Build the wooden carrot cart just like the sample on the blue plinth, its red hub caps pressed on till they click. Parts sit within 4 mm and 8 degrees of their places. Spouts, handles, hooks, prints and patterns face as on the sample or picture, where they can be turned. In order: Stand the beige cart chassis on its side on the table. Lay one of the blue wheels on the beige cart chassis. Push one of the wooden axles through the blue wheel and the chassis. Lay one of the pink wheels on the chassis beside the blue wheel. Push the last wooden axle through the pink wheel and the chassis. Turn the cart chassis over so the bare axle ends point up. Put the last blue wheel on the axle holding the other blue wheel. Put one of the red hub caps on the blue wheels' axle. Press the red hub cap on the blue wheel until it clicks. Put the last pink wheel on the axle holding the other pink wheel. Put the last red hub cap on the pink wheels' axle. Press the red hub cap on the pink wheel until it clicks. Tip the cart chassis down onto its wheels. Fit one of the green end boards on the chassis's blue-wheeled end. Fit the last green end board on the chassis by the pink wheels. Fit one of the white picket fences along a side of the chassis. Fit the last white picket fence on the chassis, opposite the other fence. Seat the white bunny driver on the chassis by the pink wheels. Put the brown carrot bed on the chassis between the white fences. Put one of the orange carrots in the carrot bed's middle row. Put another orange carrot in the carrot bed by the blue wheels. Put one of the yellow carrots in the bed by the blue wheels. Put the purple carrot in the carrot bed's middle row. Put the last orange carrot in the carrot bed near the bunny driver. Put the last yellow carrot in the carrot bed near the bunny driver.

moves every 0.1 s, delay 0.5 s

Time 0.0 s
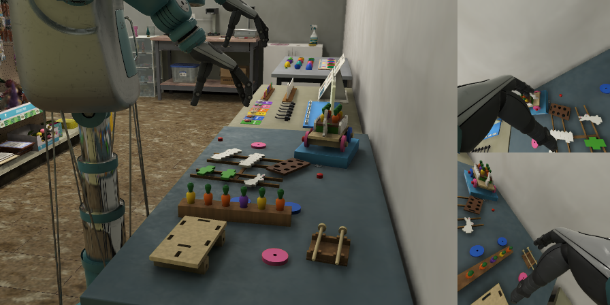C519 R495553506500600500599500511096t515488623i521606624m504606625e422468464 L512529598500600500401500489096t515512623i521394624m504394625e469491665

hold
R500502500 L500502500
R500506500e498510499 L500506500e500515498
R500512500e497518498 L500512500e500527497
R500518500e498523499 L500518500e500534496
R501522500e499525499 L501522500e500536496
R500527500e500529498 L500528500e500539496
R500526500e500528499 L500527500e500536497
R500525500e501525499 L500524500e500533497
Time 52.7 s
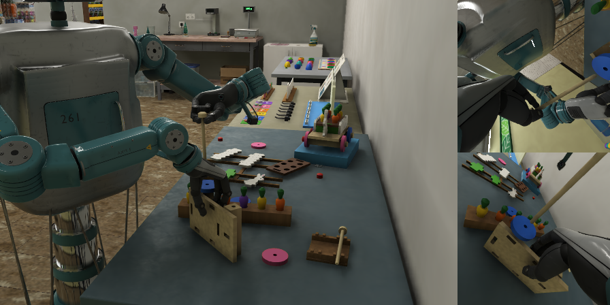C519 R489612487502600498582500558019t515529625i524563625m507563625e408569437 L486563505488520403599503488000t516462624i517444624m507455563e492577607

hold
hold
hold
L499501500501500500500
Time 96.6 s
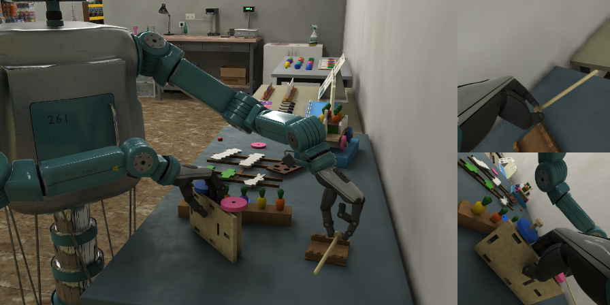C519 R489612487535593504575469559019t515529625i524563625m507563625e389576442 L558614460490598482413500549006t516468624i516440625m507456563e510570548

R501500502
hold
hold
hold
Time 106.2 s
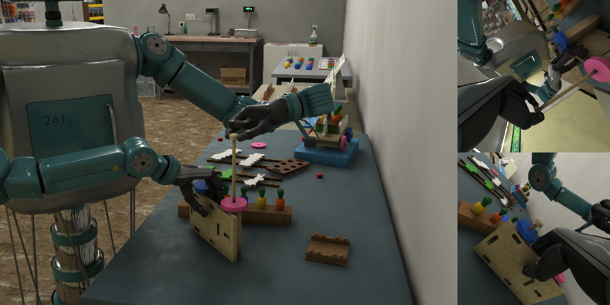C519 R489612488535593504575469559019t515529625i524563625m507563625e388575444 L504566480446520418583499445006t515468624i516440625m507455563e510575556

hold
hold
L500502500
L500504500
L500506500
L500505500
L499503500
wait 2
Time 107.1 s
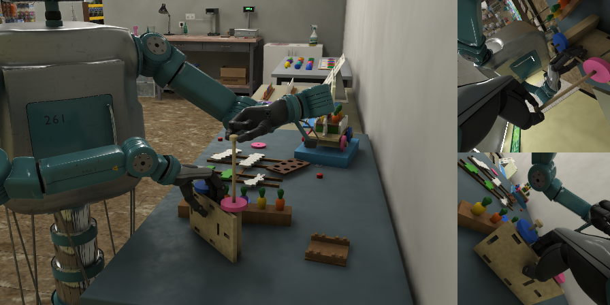C519 R489612488535593504575469559019t515529625i524563625m507563625e388575444 L504567480446520418583499445006t515468624i516440625m507455563e510576556

hold
hold
hold
hold
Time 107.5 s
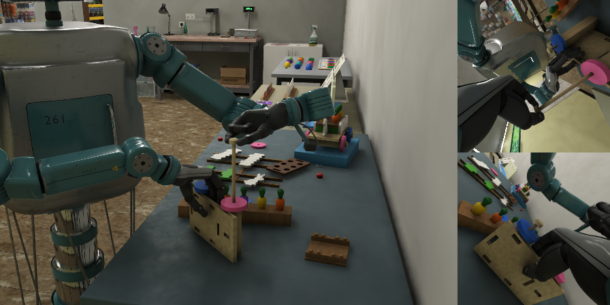C519 R489612488535593504575469559019t515529625i524563625m507563625e388575444 L504569480446520418583499445006t515468624i516440625m507455563e510576556

L501503500
L501507500500500501500
L501513500e499502503
L500518500
L500520500
L500520500
L500521500
L500521500
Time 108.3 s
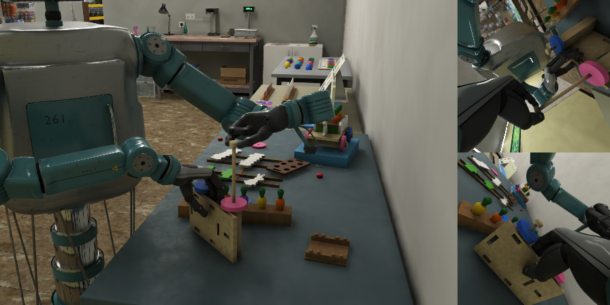C519 R489612488535593504575469559019t515529625i524563625m507563625e388575444 L504571480446520418583500445006t515468624i516440625m507455563e509577556

L500521500
L500521500
L500520500
L500520500
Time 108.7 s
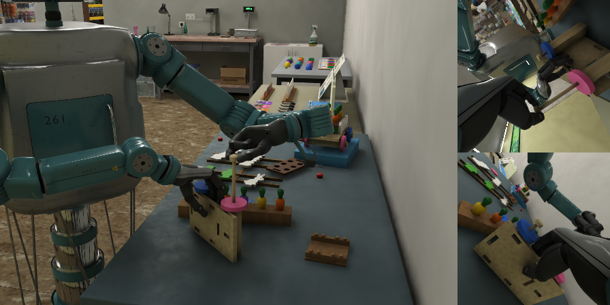C519 R489612488535593504575469559019t515529625i524563625m507563625e388575444 L504580480446520418583500445006t515468624i516440625m507455563e508579557

L500521500
L500520500
L500515500
L500508500
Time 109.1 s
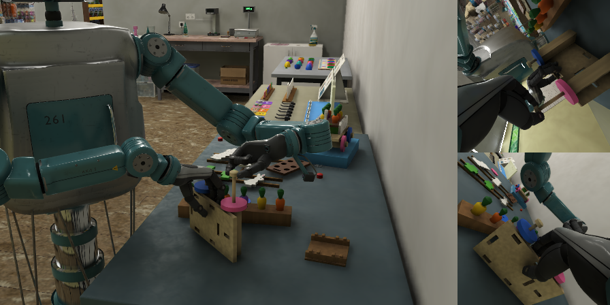C519 R489612488535593504575469559019t515529625i524563625m507563625e388575444 L504588480446520418583500445006t515468624i516440625m507455563e506581557

L500503500
hold
hold
hold
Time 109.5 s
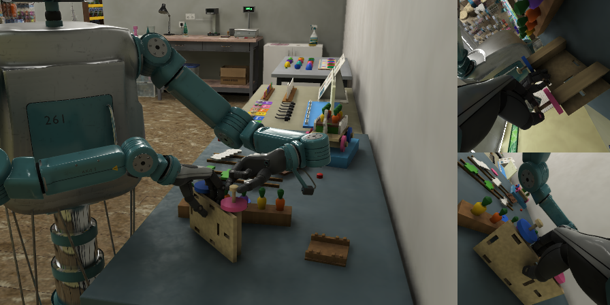C519 R489612488535593504575469559019t515529625i524563625m507563625e388575444 L504596480446520418583500445006t515468624i516440625m507455563e504583556

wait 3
Lt502489497i502511497
Lt499500500i500501500
Lt500501500i500499500
Lt500501500i500499500
Lt500501500i500498500
Lt500502500i500498500
Lt500505500i499494500m500502503
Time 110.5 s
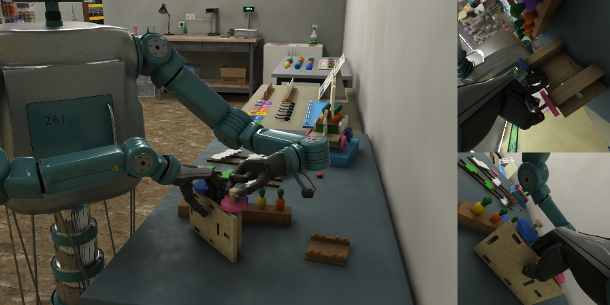C519 R489612488535593504575469559019t515529625i524563625m507563625e388575444 L504597480446520418583500445006t515468624i515439625m507455563e504583556

Lm500501504
Li500497500m500501507
Lm500500505
hold
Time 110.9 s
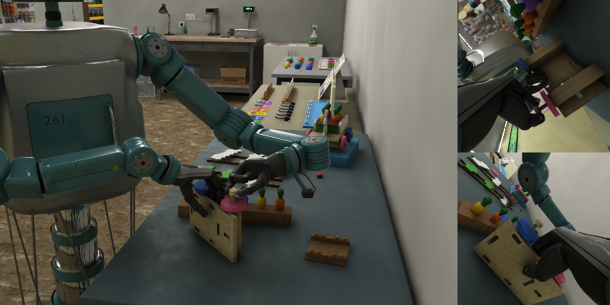C519 R489612488535593504575469559019t515529625i524563625m507563625e388575444 L504598480446520418583500445010t515470624i515437626m507455563e504583556

Lm500500502
R500500500500500501500 L500498501m500500502
R501499500500501503500 L501492502m500500502
R501499500499501506500 L502484504499499500500m500500502
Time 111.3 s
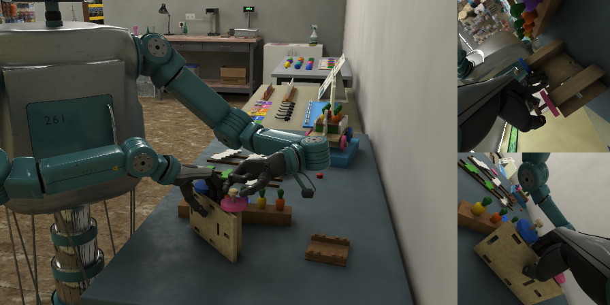C519 R489612488535593504575469559019t515529625i524563625m507563625e388575444 L504597480446520418583500445016t515475624i515431626m507456567e504583556

R502498500499501509500e514481498 L504477507499497500500m500500502
R502498500499501510500e516474496 L507474512501491500500
R502498500499502510500e517474497 L510473518502484501500
R502499500500502510500 L510476520504480504500
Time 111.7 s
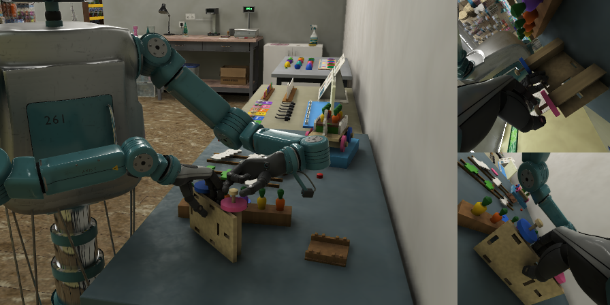C519 R489612488533594504576471558019t515529625i524563625m507563625e389575444 L504596480446520418583500445016t515475624i515431626m507457572e504583556

R502498500500502510500 L508482518508479507500
R502498499499501511500e515485506 L507489515512480509500
R502498500499501511500 L506493513513481511500
R502498500499501509500 L507495512513481511500
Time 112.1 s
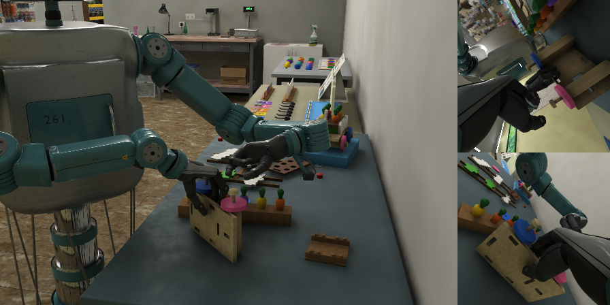C519 R489611488521598502580482557019t515529625i524563625m507563625e395566444 L507586485457521412590501456016t515475624i515431626m507457573e505582567

R501499500499501505500 L506495512514481511500
R501499500500501503500 L506495511514481511500
R500500500 L506495511514481511500
R500500500500500500500 L507495511514481511500e493487525
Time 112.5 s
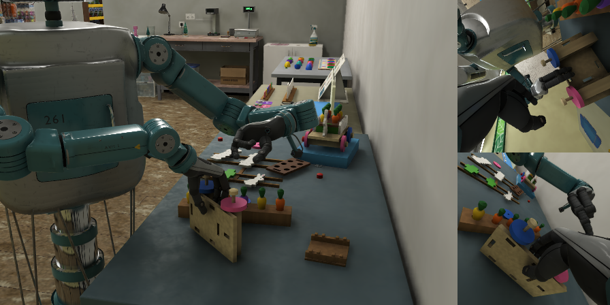C519 R489611487507600501583494556019t515529625i524563625m507563625e400562445 L511581490479530407597514482016t515475624i515431626m507457574e502581580

L506495511514481512500e495484524
L506495510514481512500e496483522
L507495510514481511500
L508495510514481511500
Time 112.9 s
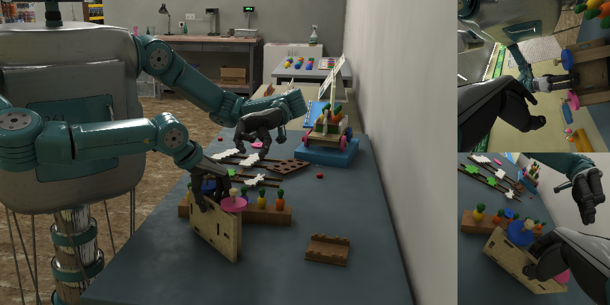C519 R490610488500600500584500555019t515529625i524563625m507563625e404559448 L515579496500549413593532518016t515475624i515431626m507457574e498577595

L507495510513481511500
L506496508511484509500
L504497505508489507500
L502499503505495504500
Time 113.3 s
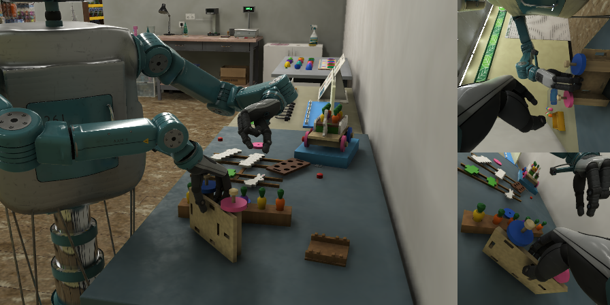C519 R490610487500600500584500555019t515529625i524563625m507563625e404559448 L518578501513567427577539550016t515475624i515431626m507457574e496570604

L501500501
L501500500500499500500
L500500500
L500500500500500500500
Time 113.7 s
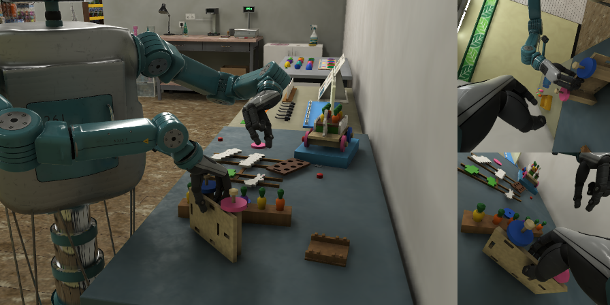C519 R490610488500600500584500555019t515529625i524563625m507563625e404559448 L520577505519579441560539570016t515475624i515431626m507457574e495565608

L500500500
hold
hold
Rt500506500i500496501m500496501
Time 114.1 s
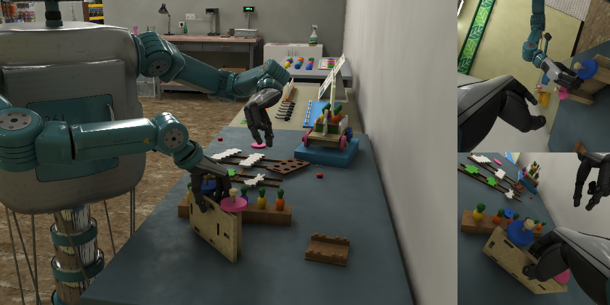C519 R490610487500600500584500555019t515529625i524563625m507563625e404559448 L521576505519581444556538573016t515475624i515431626m507457574e496563609

hold
Rt500506500i500495500m500495500
Rt500506500i500493500m500494500
Rt500505500i500493500m500494500
Rt500506498i499497499m499497499
Rt502519492i498493496m499493495
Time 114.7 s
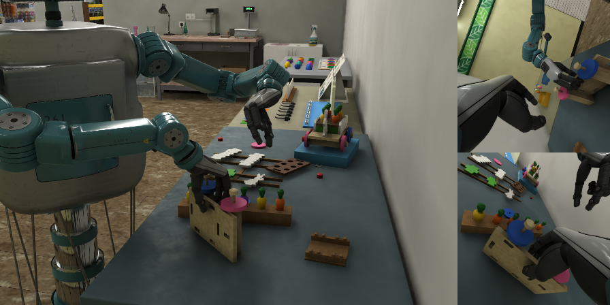C519 R490610487500600500584500555017t515531625i524563625m507563625e404559448 L521576506519581444557538573016t515475624i515431626m507457574e496564609

Rt504531485i497488493m499488492
Rt504532484i497485493m499486492
Ri496483493m498484492
R500497500
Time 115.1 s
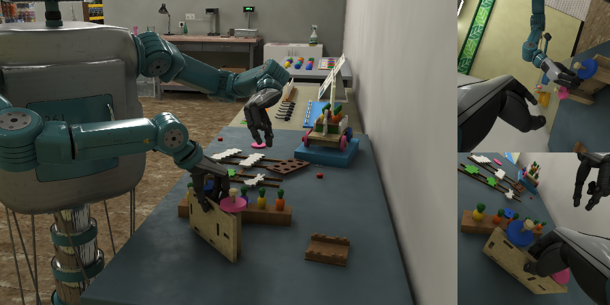C519 R490610487500600500584500555007t515535626i525557627m507557626e404559448 L521576506519581444557538573016t515475624i515431626m507457574e496564609

R500492500t504530485
R500486500
R500481500
R500481500e502484495
